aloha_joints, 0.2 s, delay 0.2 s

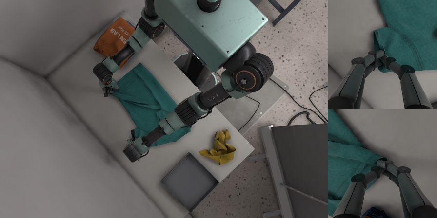R joints 1 -4 88 2 -80 42, 465 -200 31, 15 10 -98, 74 -67 4, 0, tips 0 -2 145, 12 -4 144, -12 4 146. L joints 31 -9 47 3 -82 -34, 554 109 39, -8 -16 -98, -79 62 -4, 0, tips 0 6 146, 12 -4 148, -12 -6 147. Torso joints 870. Base. Camera 415 177 1322, -7 -7 -99, -74 68 0
[0.545, -0.150, 0.820, 0.044, -1.423, -0.597, 0.00, 0.000, 0.006, 0.146, 0.012, -0.004, 0.148, -0.012, -0.006, 0.147, 0.017, -0.061, 1.541, 0.030, -1.402, 0.729, 0.00, 0.000, -0.002, 0.145, 0.012, -0.004, 0.144, -0.012, 0.004, 0.146, 0.870, 0.000, 0.000, 0.000]

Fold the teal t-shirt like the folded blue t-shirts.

[0.538, -0.152, 0.857, 0.042, -1.454, -0.595, 0.00, 0.000, -0.011, 0.138, 0.012, 0.009, 0.141, -0.012, 0.005, 0.142, 0.023, -0.043, 1.557, 0.048, -1.424, 0.730, 0.00, 0.000, 0.010, 0.139, 0.012, -0.009, 0.142, -0.012, -0.005, 0.142, 0.870, 0.000, 0.000, 0.000]
